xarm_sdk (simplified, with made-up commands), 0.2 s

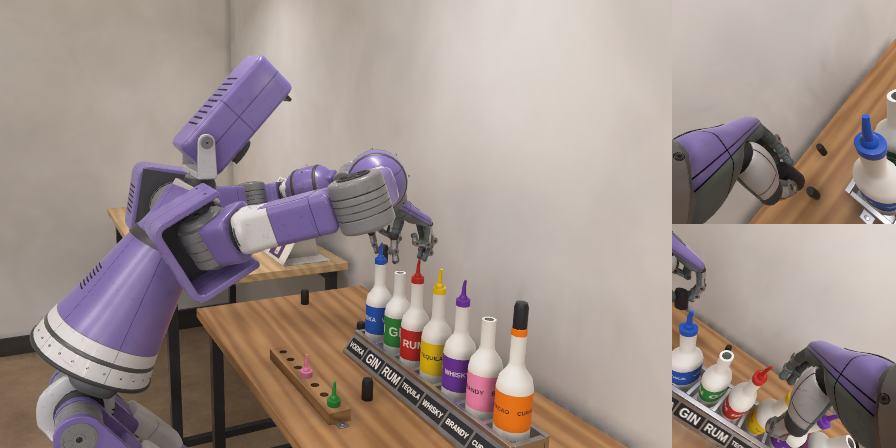R 532 -162 333, 0 0 -100, 100 3 0, 56, tips 15 11 124, 24 82 126, 6 82 125, -10 40 66. L 643 138 264, 0 0 -100, -94 33 0, 18, tips 15 -28 124, 24 -61 125, 6 -61 125, -10 -43 56. Base. Camera -205 -1298 703, 43 88 -22, 90 -43 2
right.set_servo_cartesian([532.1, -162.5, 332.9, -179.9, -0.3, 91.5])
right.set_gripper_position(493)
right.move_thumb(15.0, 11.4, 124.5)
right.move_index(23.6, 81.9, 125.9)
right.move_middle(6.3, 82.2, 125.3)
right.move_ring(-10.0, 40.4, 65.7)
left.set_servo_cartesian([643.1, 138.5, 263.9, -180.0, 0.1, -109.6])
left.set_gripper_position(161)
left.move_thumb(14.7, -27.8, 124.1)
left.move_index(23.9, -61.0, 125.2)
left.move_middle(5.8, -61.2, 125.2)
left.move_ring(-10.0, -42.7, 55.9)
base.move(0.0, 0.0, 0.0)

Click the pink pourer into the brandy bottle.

right.set_servo_cartesian([495.0, -135.5, 318.0, -179.9, -0.3, 83.5])
right.set_gripper_position(495)
right.move_thumb(14.9, 11.6, 124.5)
right.move_index(23.7, 81.4, 125.8)
right.move_middle(6.3, 82.2, 125.2)
right.move_ring(-10.5, 40.9, 65.4)
left.set_servo_cartesian([624.2, 107.5, 307.9, -180.0, 0.1, -112.6])
left.set_gripper_position(27)
left.move_thumb(19.5, -54.8, 114.1)
left.move_index(22.0, -47.1, 120.1)
left.move_middle(5.3, -49.2, 119.9)
left.move_ring(-10.0, -42.7, 55.8)
base.move(0.0, -0.1, 0.0)
